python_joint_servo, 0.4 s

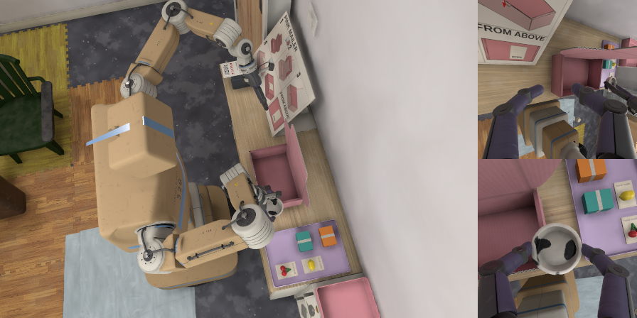R joints 116 4 -116 118 -72 -11 -56, 428 -137 122, 41 -10 -91, -23 -97 1, 64, tips 0 -42 146, 0 39 147. L joints 113 55 -99 105 -60 20 -114, 478 232 228, 23 -51 -83, 7 -84 54, 39, tips 0 28 146, 0 -28 147. Torso joints 482. Base. Camera 298 -492 1506, 3 38 -92, 98 -20 -5
right.servo_j([2.031, 0.071, -2.028, 2.052, -1.263, -0.185, -0.977])
right.gripper.move(0.064)
right.move_thumb(0.000, -0.042, 0.146)
right.move_index(0.000, 0.039, 0.147)
left.servo_j([1.969, 0.963, -1.721, 1.825, -1.047, 0.357, -1.982])
left.gripper.move(0.039)
left.move_thumb(0.000, 0.028, 0.146)
left.move_index(0.000, -0.028, 0.147)
torso.move(0.482)
base.move(0.000, 0.000, 0.000)

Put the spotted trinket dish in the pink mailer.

right.servo_j([1.968, -0.094, -2.003, 1.807, -1.186, -0.185, -1.230])
right.gripper.move(0.050)
right.move_thumb(0.000, -0.030, 0.145)
right.move_index(0.000, 0.020, 0.144)
left.servo_j([1.970, 0.963, -1.720, 1.825, -1.048, 0.356, -1.981])
left.move_index(0.000, -0.028, 0.146)
